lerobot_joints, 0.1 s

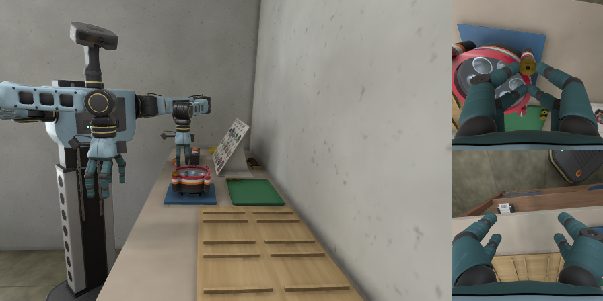R joints 103 41 -99 95 -81 88 102, 501 -163 162, 2 0 -100, -66 75 -1, 87, tips 19 -52 131, 19 52 131, -19 52 131, -19 -52 131. L joints 100 71 -99 135 -88 88 -154, 347 225 123, 0 0 -100, -79 62 0, 19, tips 19 17 130, 19 -17 131, -19 -6 127, -19 6 127. Torso joints 702. Base. Camera 1146 -446 422, -62 75 -23, 76 65 5
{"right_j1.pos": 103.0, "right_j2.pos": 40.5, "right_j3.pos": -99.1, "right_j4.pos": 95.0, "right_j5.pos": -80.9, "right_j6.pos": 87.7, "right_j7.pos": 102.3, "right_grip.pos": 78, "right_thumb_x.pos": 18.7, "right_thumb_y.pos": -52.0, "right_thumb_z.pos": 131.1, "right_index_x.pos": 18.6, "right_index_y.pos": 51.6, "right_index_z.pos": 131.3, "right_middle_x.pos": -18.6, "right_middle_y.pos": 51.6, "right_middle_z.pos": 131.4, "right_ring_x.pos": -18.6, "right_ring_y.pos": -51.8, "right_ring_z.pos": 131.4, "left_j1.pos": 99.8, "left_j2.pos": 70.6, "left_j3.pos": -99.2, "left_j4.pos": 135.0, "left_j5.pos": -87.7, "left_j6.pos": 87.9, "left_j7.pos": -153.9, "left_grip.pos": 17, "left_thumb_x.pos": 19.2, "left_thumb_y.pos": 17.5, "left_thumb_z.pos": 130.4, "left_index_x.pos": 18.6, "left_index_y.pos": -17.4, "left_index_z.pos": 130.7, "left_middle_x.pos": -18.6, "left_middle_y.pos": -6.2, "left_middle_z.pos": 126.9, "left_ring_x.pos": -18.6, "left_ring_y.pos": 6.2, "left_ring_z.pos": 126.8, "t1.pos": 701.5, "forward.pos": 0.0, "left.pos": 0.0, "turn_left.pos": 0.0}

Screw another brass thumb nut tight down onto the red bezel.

{"right_j1.pos": 103.1, "right_j2.pos": 40.5, "right_j3.pos": -99.1, "right_j4.pos": 95.0, "right_j5.pos": -80.9, "right_j6.pos": 87.7, "right_j7.pos": 102.3, "right_grip.pos": 79, "right_thumb_x.pos": 18.7, "right_thumb_y.pos": -52.0, "right_thumb_z.pos": 131.4, "right_index_x.pos": 18.6, "right_index_y.pos": 51.8, "right_index_z.pos": 131.3, "right_middle_x.pos": -18.6, "right_middle_y.pos": 51.9, "right_middle_z.pos": 131.4, "right_ring_x.pos": -18.6, "right_ring_y.pos": -51.9, "right_ring_z.pos": 131.6, "left_j1.pos": 99.6, "left_j2.pos": 70.0, "left_j3.pos": -99.0, "left_j4.pos": 134.6, "left_j5.pos": -87.8, "left_j6.pos": 87.7, "left_j7.pos": -162.1, "left_grip.pos": 18, "left_thumb_x.pos": 19.2, "left_thumb_y.pos": 19.5, "left_thumb_z.pos": 130.4, "left_index_x.pos": 18.6, "left_index_y.pos": -19.9, "left_index_z.pos": 130.6, "left_middle_x.pos": -18.6, "left_middle_y.pos": -8.2, "left_middle_z.pos": 126.8, "left_ring_x.pos": -18.6, "left_ring_y.pos": 8.2, "left_ring_z.pos": 126.8, "t1.pos": 701.4, "forward.pos": 0.0, "left.pos": 0.1, "turn_left.pos": 0.0}
